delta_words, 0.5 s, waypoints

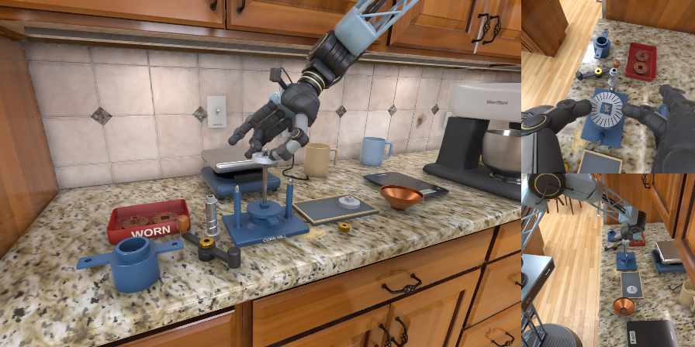R 9 134 550, -55 75 -36, -54 1 84, 46, tips 0 -38 161, 30 95 176, 0 31 160, -30 94 176. Camera 1234, 0 31 95, 100 -2 0

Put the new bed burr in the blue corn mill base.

R down 84 away 1 tipaway 0 close 15t500517493i500500500m500476489r500500500
